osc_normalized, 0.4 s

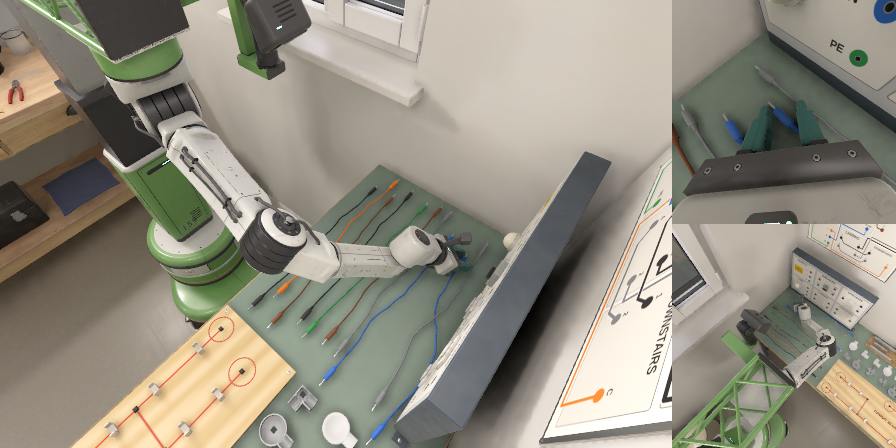R 949 333 878, 45 62 -64, 81 -58 0, 36. Base. Camera 994 -226 1691, -39 43 -81, 76 65 -2

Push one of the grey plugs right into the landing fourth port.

[0.000, 0.000, 0.000, 0.000, 0.000, 0.000, 1.00, 0.000, 0.000, 0.000]
